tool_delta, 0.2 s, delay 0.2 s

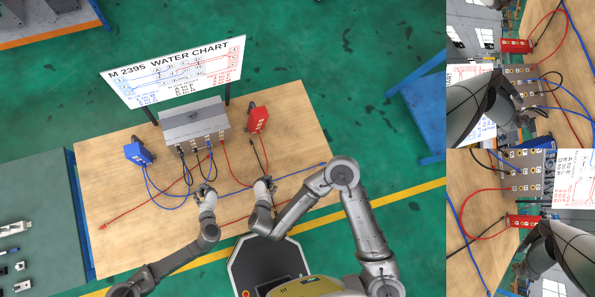R 222 1154 130, 68 64 35, -46 1 89, 13, tips 15 30 134, 17 72 135, 7 47 80, -11 43 71. L -100 1143 98, -62 64 44, -58 1 -82, 14, tips 15 -29 134, 16 -72 135, 6 -46 80, -11 -44 71. Base. Camera 1350, 1 97 24, 100 -1 0

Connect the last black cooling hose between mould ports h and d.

R514480507526501523499t500500500i501501500m500500500r500500500 L494508502502500502499t500500500i500500500m500500500r500500500
